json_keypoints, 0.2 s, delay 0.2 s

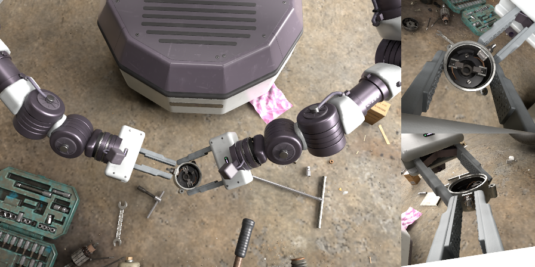R 464 -37 206, 23 94 -26, 97 -25 -3, 19. L 474 -13 193, 27 -84 -47, -91 -38 15, 59. Camera 609 26 943, -30 -1 -95, -5 100 0
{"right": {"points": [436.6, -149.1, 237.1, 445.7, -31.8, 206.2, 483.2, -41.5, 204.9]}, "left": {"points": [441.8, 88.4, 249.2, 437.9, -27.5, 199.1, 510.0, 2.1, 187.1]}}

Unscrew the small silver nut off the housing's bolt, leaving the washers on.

{"right": {"points": [435.6, -148.3, 236.9, 451.3, -29.1, 219.0, 476.6, -42.7, 193.0]}, "left": {"points": [441.8, 88.3, 249.4, 442.1, -25.9, 198.7, 505.6, 0.1, 188.1]}}
